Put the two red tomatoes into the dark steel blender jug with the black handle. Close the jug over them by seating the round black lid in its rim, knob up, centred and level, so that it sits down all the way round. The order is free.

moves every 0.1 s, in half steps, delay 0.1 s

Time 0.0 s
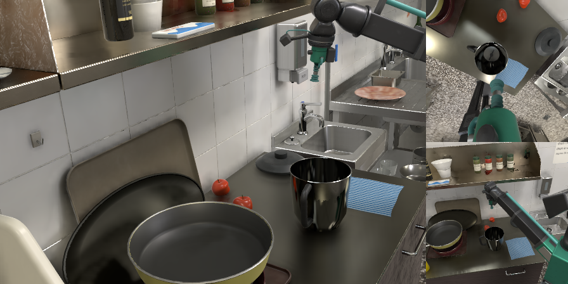C521 R566580564489599508482491598040e594543561

hold
R494512504
R484530508498500502500
R470552515496498502500
R459574523494498502500
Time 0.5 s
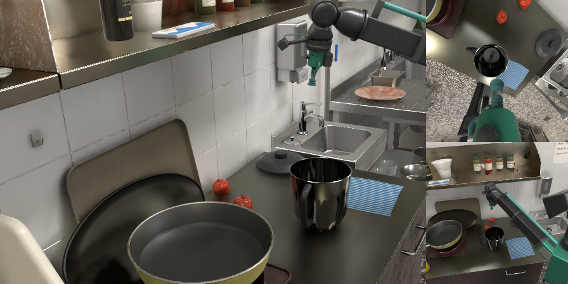C521 R562587566488599506482492598040e592548563

R451588527492498504500
R449592527490498506500
R449592527488496506500
R449594529488496506500
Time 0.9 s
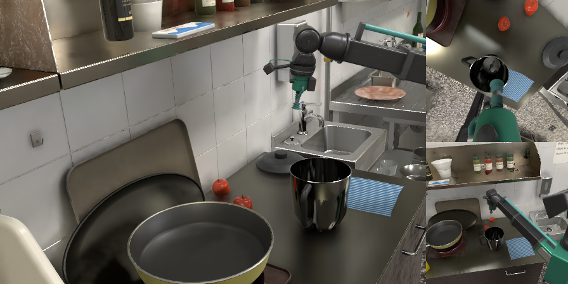C521 R553604571485599500481497598040e585561569

R449592527490496506500
R447594527488498508500
R449594527488498508500
R449596527488496508500
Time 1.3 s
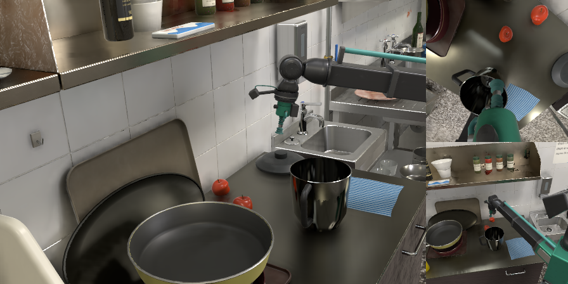C521 R542624577480598491478504597040e577579578

R447596527488496506500
R449592525490496506500
R451594523490498506500
R450596521490498506500
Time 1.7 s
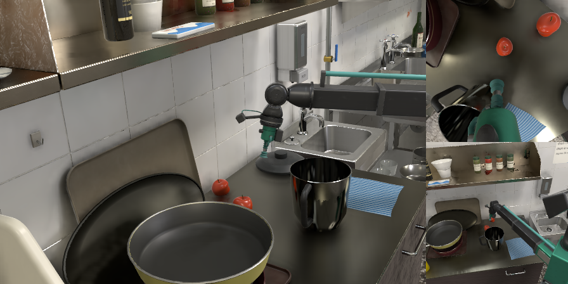C521 R530644583476596483475511596040e568598587

R452598517492498506500
R456596509494498504500
R466582501496498502500
R476564497
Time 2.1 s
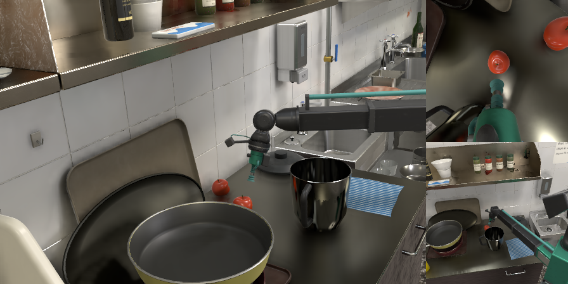C521 R520665586473594477473516595040e559617593

R486538494
hold
R500502500
hold
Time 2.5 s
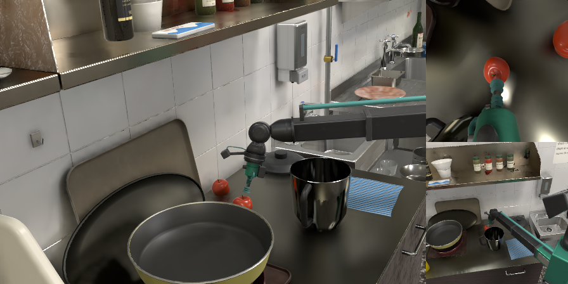C521 R518672585473593477473516595040e555625593

R502500500500500500460
R500502500
R498506498
R498510498
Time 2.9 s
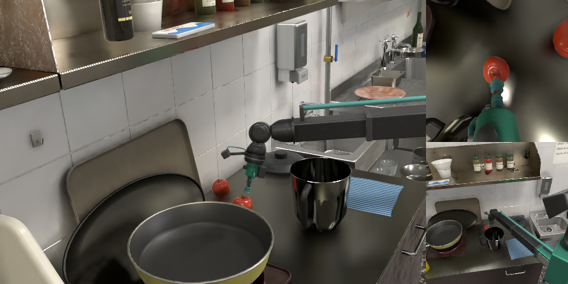C521 R518673585473593477473516595040e556626593

R498510498
R498510498
R496510498
R496510498
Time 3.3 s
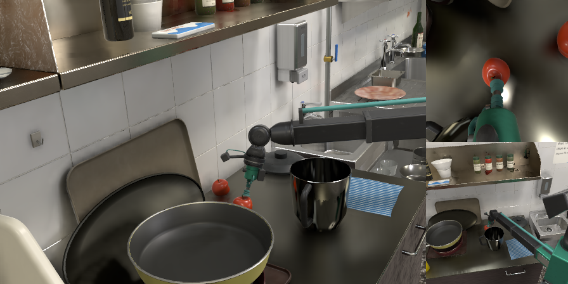C521 R517675584473593477473516595000e555628592

R496510498
R498510496
R498510496
R498512496
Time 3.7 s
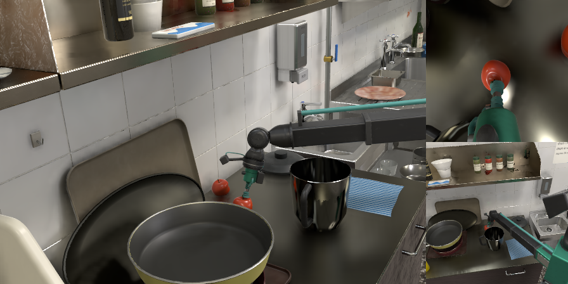C521 R517677584473593477473516595000e554630592

R500500500
hold
hold
hold
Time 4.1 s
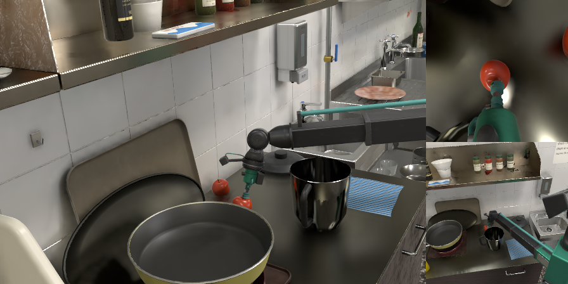C521 R516678584473593477473516595000e554630592

hold
hold
R502478500
R502454500500500502500
R506426500502500502500
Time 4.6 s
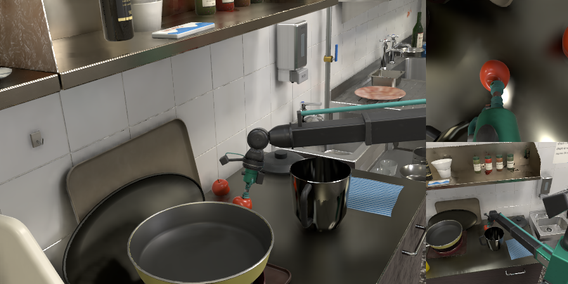C521 R516676584473593477473516595000e554629592

R512408498506498504500
R524398491510496506500
R534396487512496506500
R546404483514496506500
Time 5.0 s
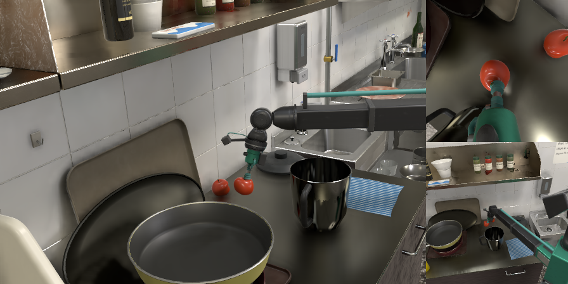C521 R519658583471594480471511595000e558612589

R558412481516496508500
R571418476518494508500
R577428472518494506500
R583436470516494506500
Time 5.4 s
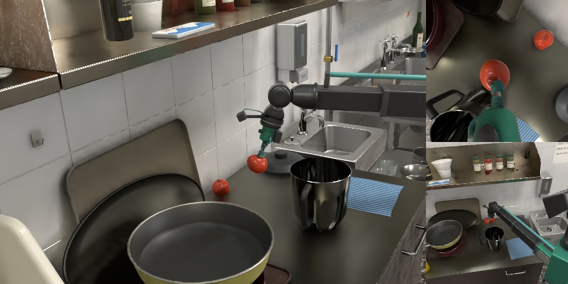C521 R531639579467594490468499595000e572596581

R587446470516496506500
R593452468516496506500
R593460468514496506500
R585480468510496504500
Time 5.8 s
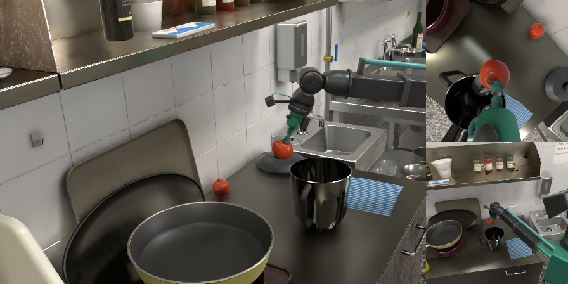C521 R550626572463593500465486592000e592585571

R573500474508498502500
R548522483
R524534491
R506526498
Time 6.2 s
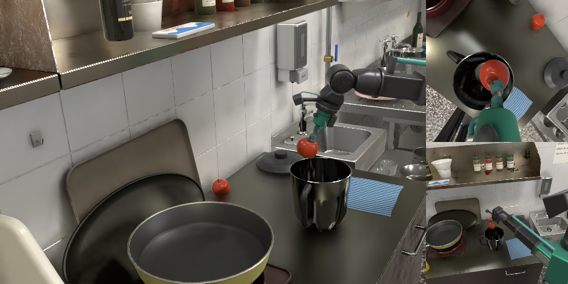C521 R565626567461592505463479591000e608586564

hold
hold
hold
R500514502
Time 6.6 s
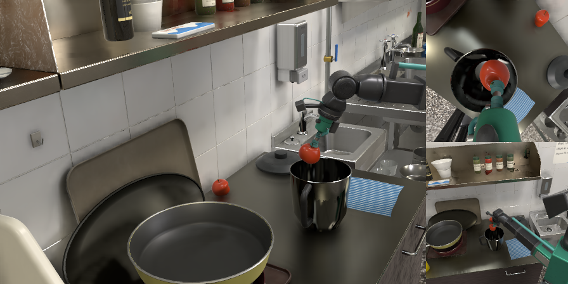C521 R566629566462592505463480591000e609588564

R500534500
R500558500
R498574500
R500588500
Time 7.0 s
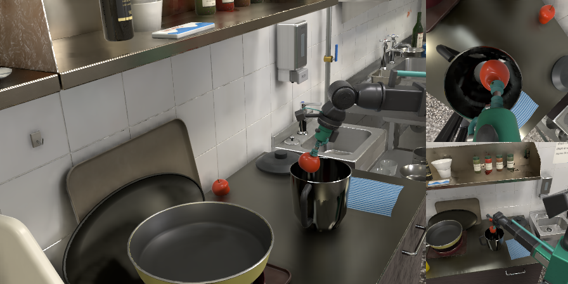C521 R566638566462592505463480591000e609594564

R500596500
R500602500
R500598500
R502586500
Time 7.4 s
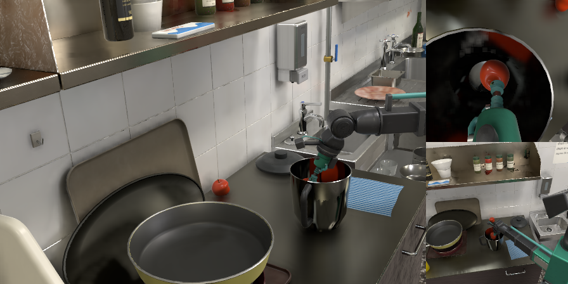C521 R566659566462592505463480591000e609612564

R502572500
R500554500
R500534500500498500530
R500516500
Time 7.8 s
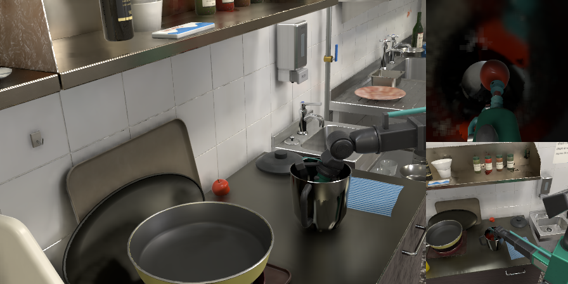C521 R566674566462592505463480591000e609626564

hold
hold
hold
hold
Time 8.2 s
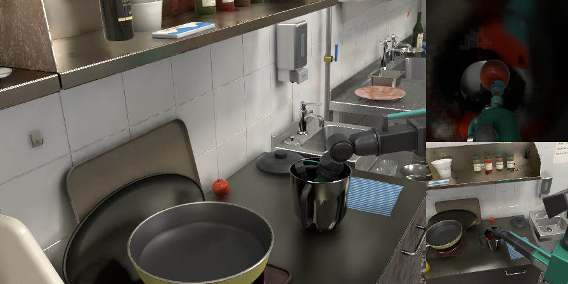C521 R566675566462592505463480590040e609628564

hold
hold
R500482500
R500458500
R500430502
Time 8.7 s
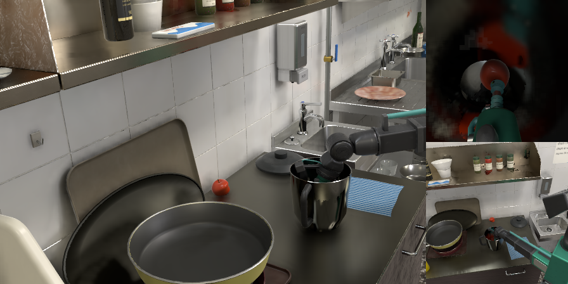C521 R566673566462592505463480590040e609626564

R500410502
R494400506502496500500
R486398510504490500500
R473406523506484500500
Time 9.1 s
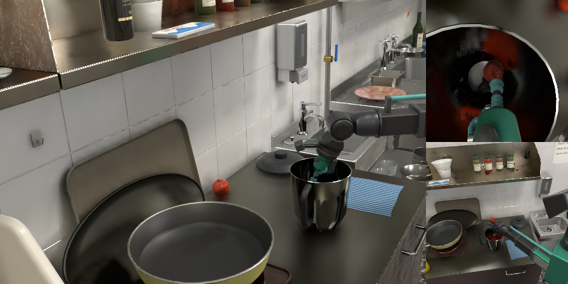C521 R565656567462592505462479590040e609611564

R459414535508482500500
R441440547510480498500
R427466558512478498500
R421494564512476498500
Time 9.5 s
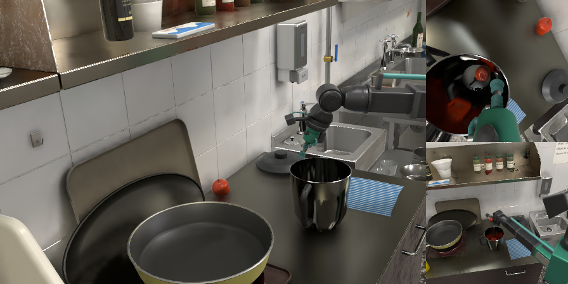C521 R557638574462592505450474583040e600596570

R421512564510476498500
R421526564510474498500
R421534564512474498500
R425538562512476498500
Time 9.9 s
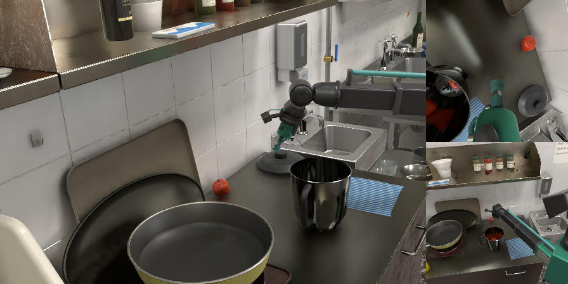C521 R540639588462592506435469570040e582597582

R425540560512476500500
R425546560512476498500
R427548556510476498500
R427554554510478498500
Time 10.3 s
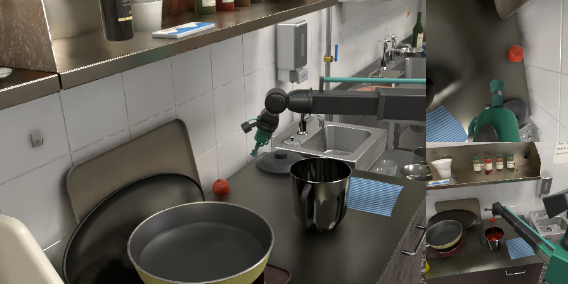C521 R521650602463593507422465552040e562607596

R431562548508480498500
R437568537506484500500
R447572529506488500500
R462562517504492500500
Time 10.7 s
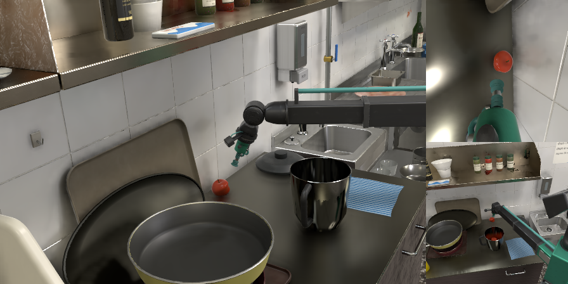C521 R509662611463593507416464540040e551616603

R478548508
R490524502
hold
R500500500
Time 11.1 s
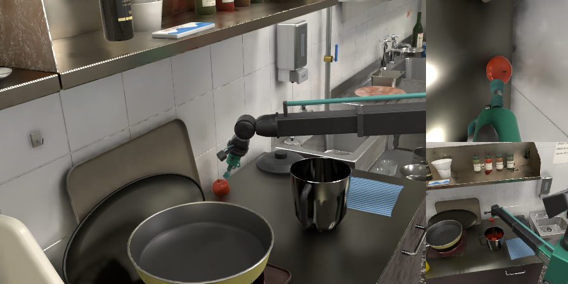C521 R503672613463593507415463536040e545625605

hold
R500500500500500500460
R500504500
R498508500
R496510500
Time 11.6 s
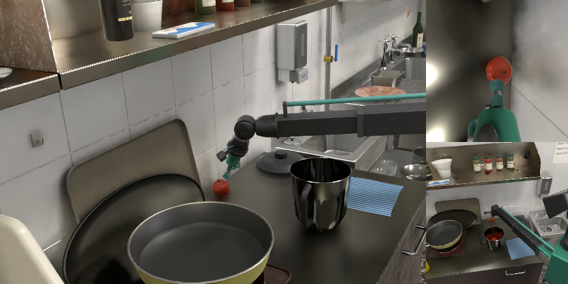C521 R503672613463593507415463536040e545626605

R496510500
R496510500
R496510500
R496510500
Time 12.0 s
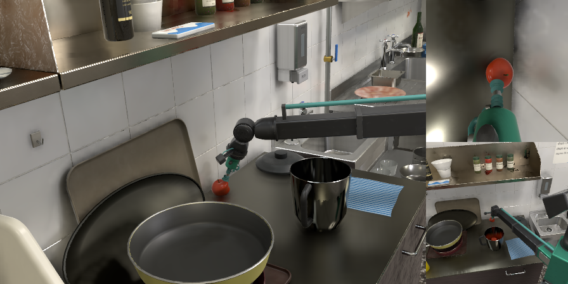C521 R502675613463593507415463536000e544628605

R496510500
R496510502
R494512502
R500500500
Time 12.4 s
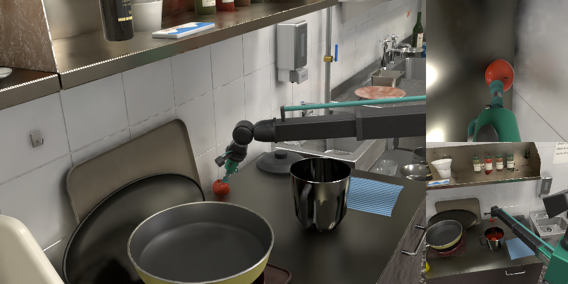C521 R501677613463593507415463536000e543630605

hold
hold
hold
hold
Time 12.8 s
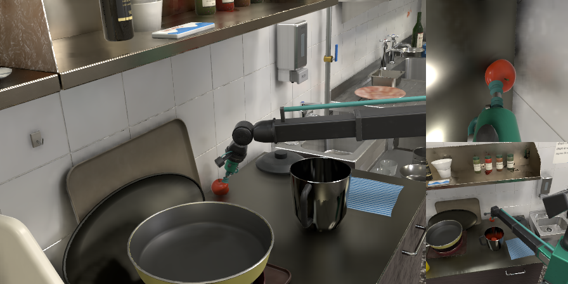C521 R501677613463593507414463536000e543630605

hold
R500478500
R502454500
R506426496500496496500
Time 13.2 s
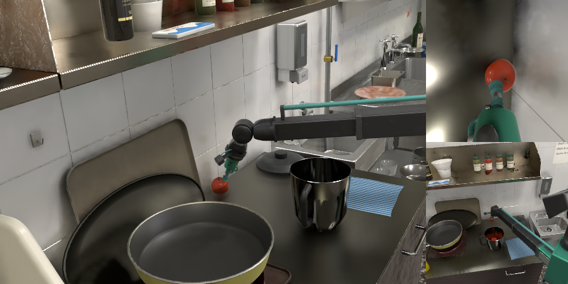C521 R501674613463593507415463536000e543629605

R514408490498492492500
R526398481496488490500
R539402473494486488500
R551414463494484486500
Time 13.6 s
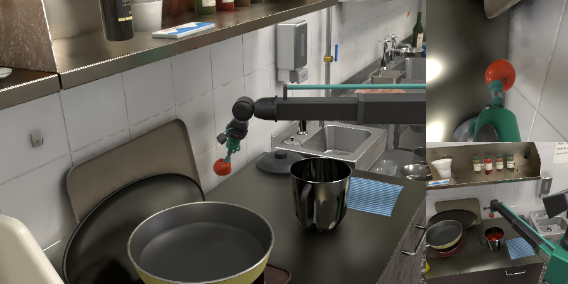C521 R505655610468595503410469531000e544611605

R559420455492480486500
R569434450492478486500
R575444446492478484500
R581454442490478484500
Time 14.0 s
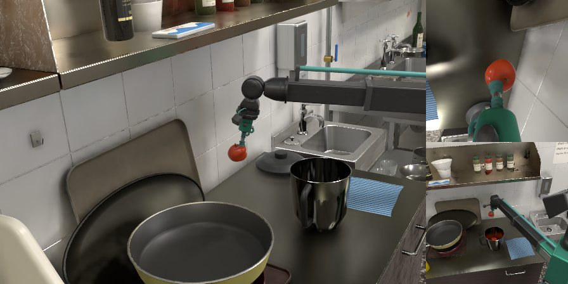C521 R518639601478597493404480519000e552596600

R583462438488478486500
R585466438488476486500
R583466440488476486500
R583468440486478486500
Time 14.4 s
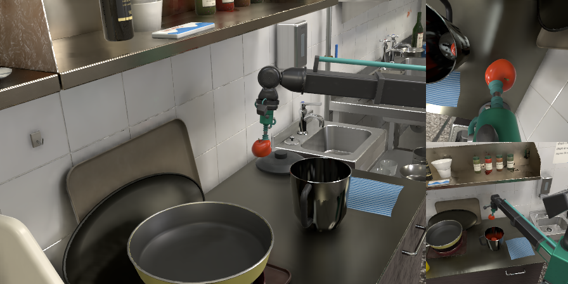C521 R536631588491598482400491503000e563587593

R585468438486478488500
R587468438486478490500
R585470438486480490500
R585476438486482490500
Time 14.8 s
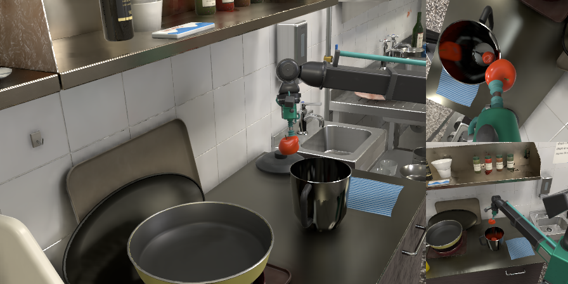C521 R554624574502596472401499488000e576582586

R585482438488484492500
R579496442490486494500
R569514450492490496500
R545530467494494496500
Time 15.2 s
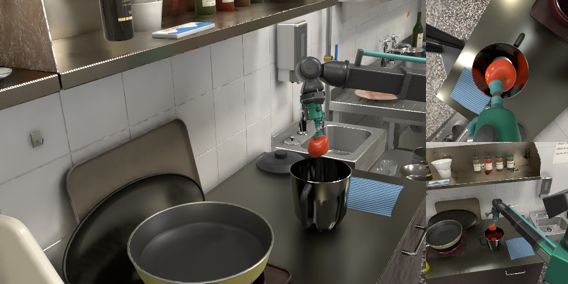C521 R573623560512593464403503476000e592583576

R522536484498498498500
R506524496
hold
hold
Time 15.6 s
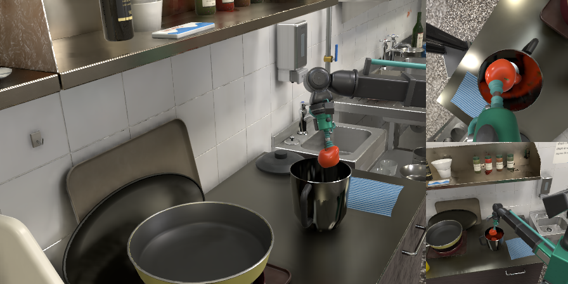C521 R576628558513592463403503475000e594587574

hold
R498516500
R500534500
R500556500
R500572502
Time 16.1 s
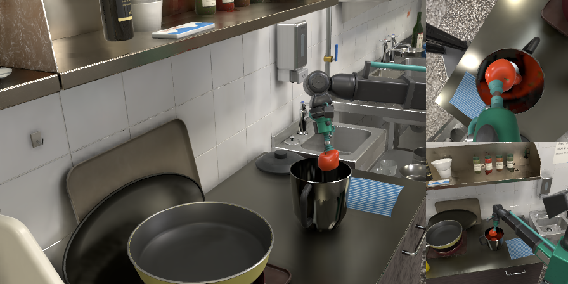C521 R576632558513592463403503475000e594590574

R500588502
R500596500
R500602500
R500598500
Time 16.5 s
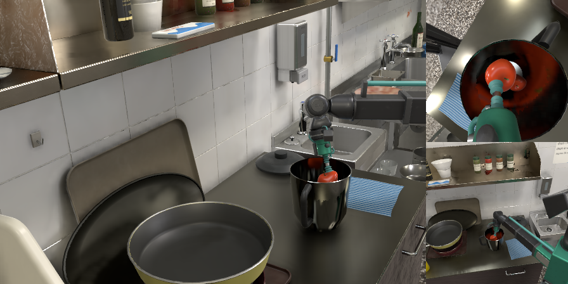C521 R576650558513592463403503475000e594606574

R500588500
R500574500
R500552502
R500536502500500500530
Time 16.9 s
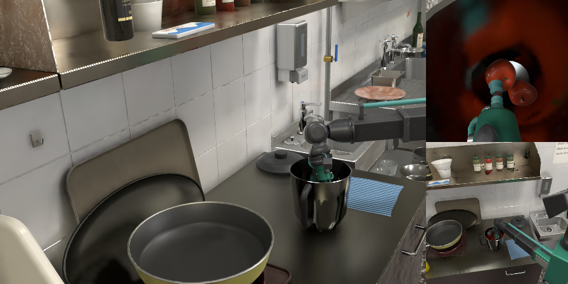C521 R576669558513592463403503475000e594623574

R500516500
hold
hold
hold
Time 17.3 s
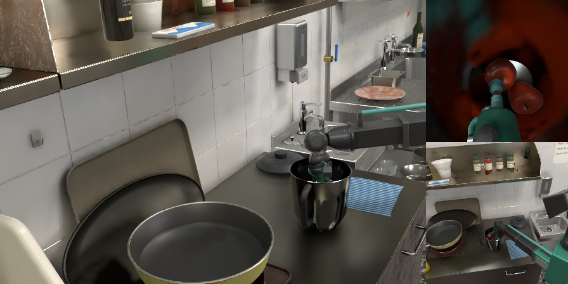C521 R576674558513592463403503475040e594627574

hold
hold
hold
R500480500
R500454500
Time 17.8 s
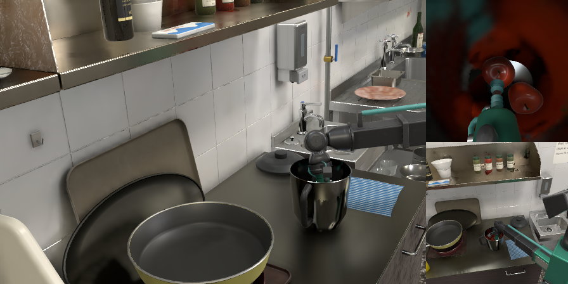C521 R576674558513592463403503475040e594627574

R500426502
R500406504
R500398510502500502500
R496394518504500502500
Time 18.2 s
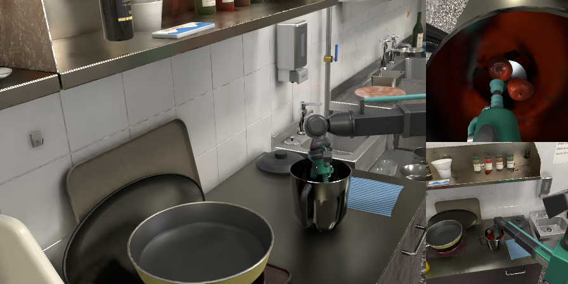C521 R575659559513592463403503475040e594615575

R493402538506498502500
R489414558508498504500
R486440578510500504500
R482462596510500504500
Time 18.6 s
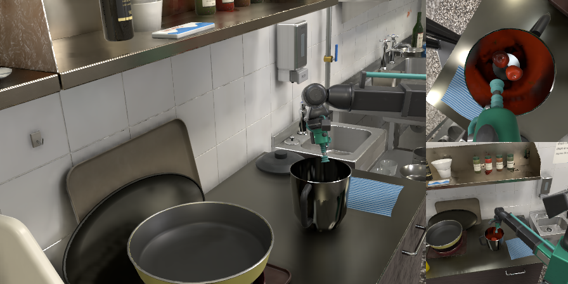C521 R574639566511594467403502474040e594596580

R480488604510498504500
R480508606510498504500
R480522604510498504500
R480528602512498504500
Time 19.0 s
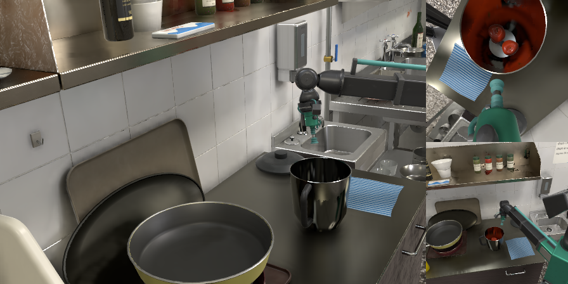C521 R570635588508596474404501474040e590591596

R480530602512500504500
R480528602512500504500
R480528604512498504500
R480528600512498504500
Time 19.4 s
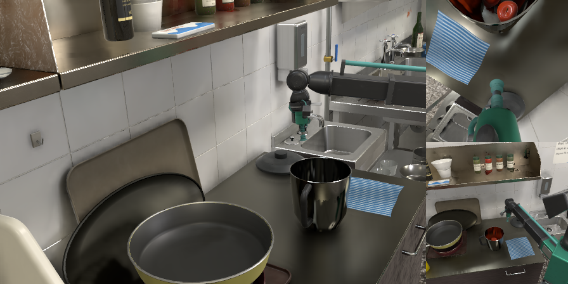C521 R566641610506598482404501473040e587596612

R482530602512498504500
R482530602510500504500
R480530602510500504500
R480534600510498504500
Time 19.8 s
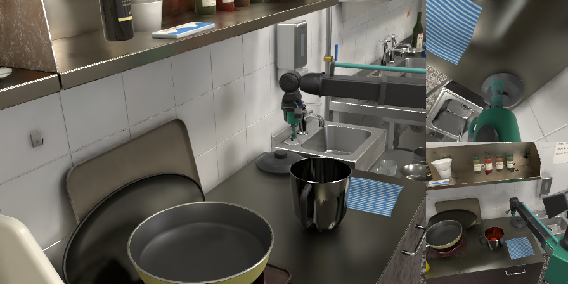C521 R562647632504599490404501472040e584601628

R482538598510498504500
R482544598510500504500
R484554586508500502500
R486562574506498502500
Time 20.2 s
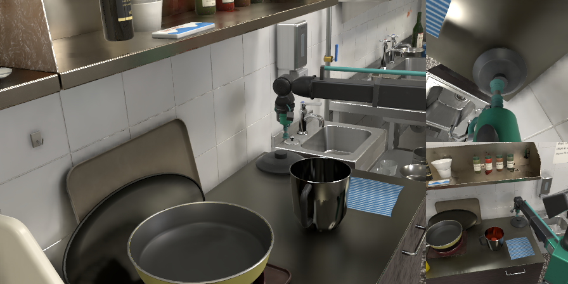C521 R557657656501600498404500472040e579611648

R491558548
R496548522
R500528506
hold
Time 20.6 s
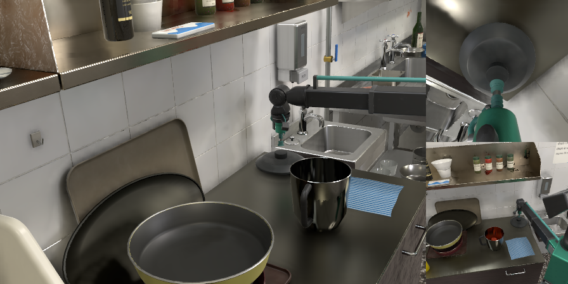C521 R556668665500600500404500471040e578618653

hold
hold
hold
R500500500500500500460
R500504500
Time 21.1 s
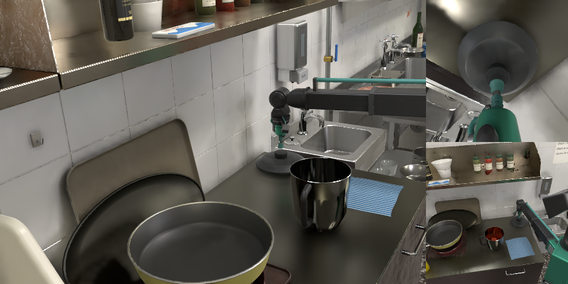C521 R556669665500600500404500471040e578620653

R500508498
R498510498
R498512498
R500512498
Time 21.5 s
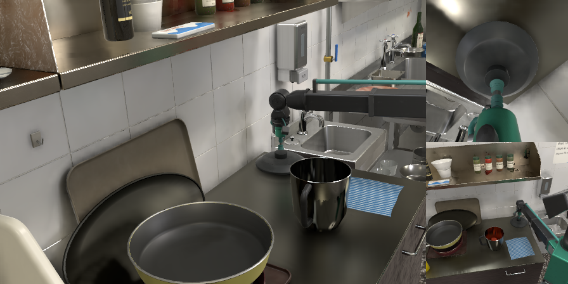C521 R555671664500600500404500471000e578621653

R500510500
R500510500
R500512500
R500512500
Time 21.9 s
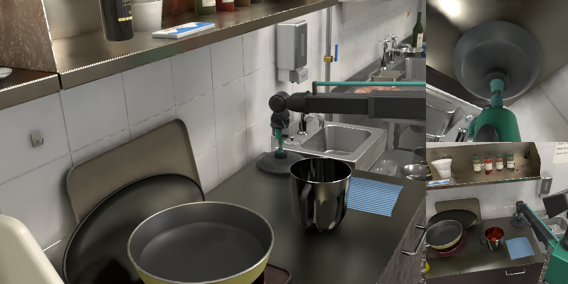C521 R555673664500600500404500471000e578623653

R500500500
hold
hold
hold
